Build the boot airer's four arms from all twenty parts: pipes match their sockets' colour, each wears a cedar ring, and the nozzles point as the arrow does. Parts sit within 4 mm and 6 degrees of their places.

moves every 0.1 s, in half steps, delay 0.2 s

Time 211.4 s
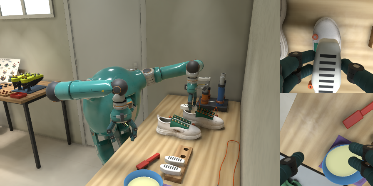C519 R476628469501600500598499520064t500459646i512540647m488540647e403578489 L571628559501600500460500408034t500527645i512478646m488475646e588584631

L538488598503500499500
L538486598
L540486599
L540486599
L538486598e443480581
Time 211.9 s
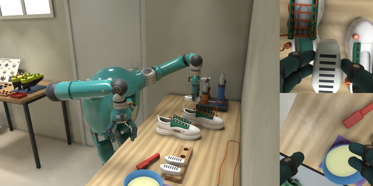C519 R476628469501600500598499520064t500459646i512540647m488540647e403578489 L582624587501600500460500408034t500527645i512478646m488475646e581578661

L538486598e443488572
L540486599
L540488599
L538486598
L538486598
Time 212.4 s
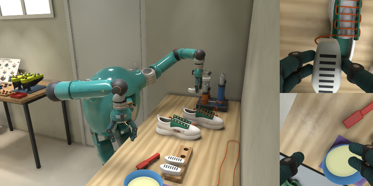C519 R476628469501600500598499520064t500459646i512540647m488540647e403577489 L593621615501600500460500408034t500527645i512478646m488475646e565573683

L540486599e460502533
L540486599e467506528
L540486599e471504521
L539486596e476500515
L538486595e483500511
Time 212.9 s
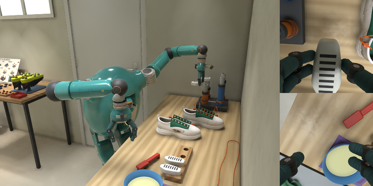C519 R476628469501600500598499520064t500459646i512540647m488540647e403577489 L604617642500600500460500408034t500527645i512478646m488475646e552572694

L538488591e489500508
L530494571e496502503
L519500549
L510500524
L503500506
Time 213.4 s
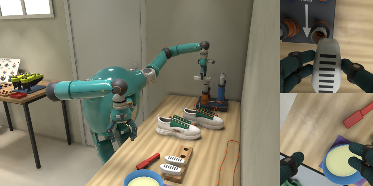C519 R476628469501600500598499520064t500459646i512540647m488540647e403577489 L614614667500600500460500408034t500527645i512478646m488475646e548573696

hold
hold
L507506495502500501500
L514510491
L514514491504498502500
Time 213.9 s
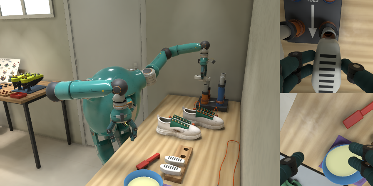C519 R476628469501600500598499520064t500459646i512540647m488540647e403577489 L616614670500600500460500408034t500527645i512478646m488475646e548573696

L511514492
L506516497
L503520499
L500522500
L497522501498500499500
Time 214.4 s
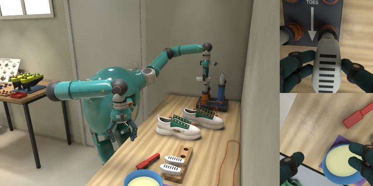C519 R476628469501600500598499520064t500459646i512540647m488540647e403577489 L618618668499600502461502408034t500527645i512478646m488475646e551573694

L497520501497500496500
L497516501497500494500
L497510501497500494500
L500506500
L500502500499500497500
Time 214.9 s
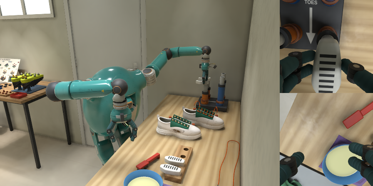C519 R476628469501600500598499520064t500459646i512540647m488540647e403577489 L618624668502600501461501408034t500527645i512478646m488475646e548574696

hold
L500500500
hold
Lt500491498i500508498m500508499
Lt500497499i500503499m500503499
Lt500501500i500499500m500499500
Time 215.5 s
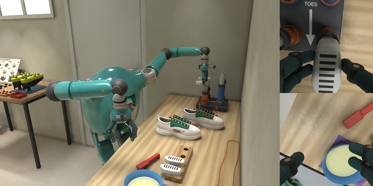C519 R476628469501600500598499520064t500459646i512540647m488540647e403577489 L618625668504600500461501408034t500527645i512478646m488475646e547574697

Lt500502500i500498500m500498500
Lt500503500i500496500m500496500
Lt500504500i500496500m500496500
Lt500508500i500489500m500492500
Lt500506500
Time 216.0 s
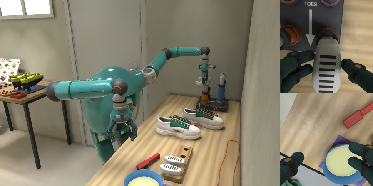C519 R476628469501600500598499520064t500459646i512540647m488540647e403577489 L618625668504600500461501408040t500530645i512475646m488472647e547574697

hold
Lt500501500
hold
hold
L499500502497500496500t500495500i500505500m500505500
L496500503496500491500e483516516
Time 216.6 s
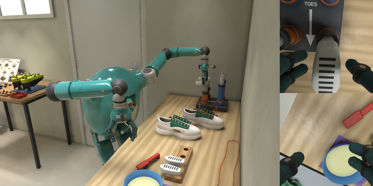C519 R476628469501600500598499520064t500459646i512540647m488540647e403577489 L618625668504600500461501408055t500537645i512465646m488465647e547574697

L495498504496500491500m500505500e490546522
Lt500495500i500505500m500505500e506570519
L501500503499500497500t500495500i500505500m500505500e515570510
L502500501500498500500i500505500m500505500e518570505
L501500498499490502500t500495500i500505500m500505500e510526498
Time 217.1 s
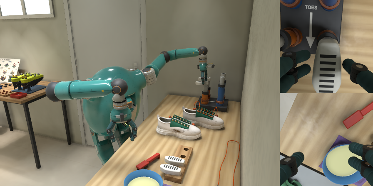C519 R476628469501600500598499520064t500459646i512540647m488540647e403577489 L618624669509600497461501408045t500532645i512470646m488470647e546581701

L500502496499482502500t500500501i500505500m500501500e499484497
L498502495500480500500t500501500i500505500e494470499
L498502495500480500500t500501500i500505500e494470499
L499502497500478500500t500496499i500501500m500503500
L501500498499480502500t500489498i500503499m500506499
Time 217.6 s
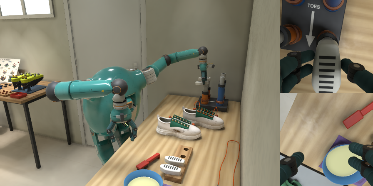C519 R476628469501600500598499520064t500459646i512540647m488540647e403577489 L618625668509600497471500404037t500529646i512476647m488473647e547586701

L503498499501488507500t500485496i500506498m500510498
L504498497503496511500t500485496i500509497m500511497
L504496497503500511500i500511497m500512497
L503492499502500510500e515484485
L503488499499500506500e508480489
